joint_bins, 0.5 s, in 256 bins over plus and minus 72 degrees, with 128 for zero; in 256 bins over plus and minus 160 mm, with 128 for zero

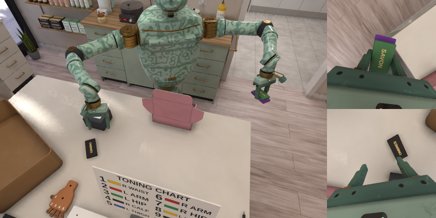R joints 87 75 -80 99 105 -91 59, 510 -455 151, 29 -4 -96, -13 -99 1, 80. L joints 111 75 -106 105 112 -92 71, 483 428 163, 21 4 -98, 22 -98 1, 49. Torso joints 324. Base. Camera 1131 -248 938, -64 12 -76, 20 98 -1

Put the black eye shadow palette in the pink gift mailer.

120 120 132 88 141 131 65 192 128 128 128 128 128 128 128 91 128 128 128 128
